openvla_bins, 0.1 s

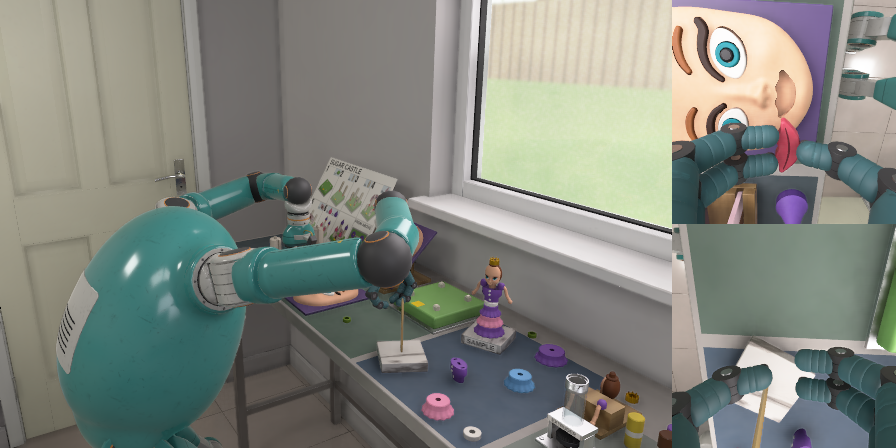R 124 187 1340, 2 96 29, 81 -18 56, 16, tips 0 -17 130, 12 16 131, -12 16 131. L -100 138 1604, 0 96 29, -87 14 -48, 12, tips 0 18 130, 12 -12 131, -12 -12 131. Base. Camera 675, -1 -95 -30

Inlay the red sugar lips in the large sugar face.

128 128 128 128 128 128 33 128 128 128 128 128 128 128 128 128 131 133 125 128 130 129 0 128 128 128 128 128 128 128 128 128 128 128 128
